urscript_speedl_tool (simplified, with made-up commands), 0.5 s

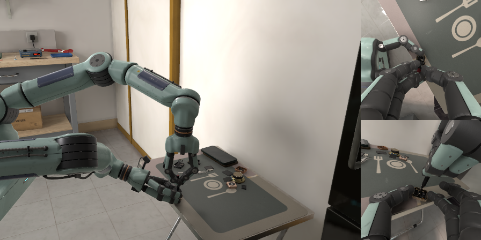R -7 644 1007, 93 34 -12, -4 -25 -97, 45, tips 0 -27 177, 15 54 178, -15 27 182. L 5 582 996, -6 100 5, 100 6 3, 0, tips 0 10 175, 15 -10 178, -15 0 175. Camera 668, 1 34 94, 100 -2 0

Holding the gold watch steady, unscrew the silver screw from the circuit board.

right: speedl(in_tool([0.000, 0.000, 0.000, 0.00, 0.00, 0.00]), a=5)
right: rq_move(204)
right: set_thumb([0.000, 0.000, 0.000])
right: set_index([0.000, 0.000, 0.000])
right: set_middle([0.000, 0.000, 0.000])
left: speedl(in_tool([0.001, -0.001, 0.005, 0.00, 0.00, 0.00]), a=5)
left: rq_move(255)
left: set_thumb([0.000, 0.002, 0.002])
left: set_index([0.000, 0.002, 0.000])
left: set_middle([0.000, 0.000, 0.000])
